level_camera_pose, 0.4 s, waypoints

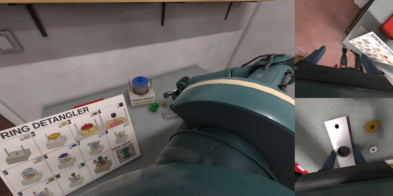R 186 530 472, 0 100 0, -23 0 97, 51. L -482 160 9, 0 100 0, 63 0 78, 110. Base. Head -51 41. Camera 550, 0 66 75, 100 0 0
R546633368500600500477500597051 L379540252500600500563500578110 B500500500 E500500

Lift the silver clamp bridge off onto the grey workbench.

R546634368500600500477500597046 E501500
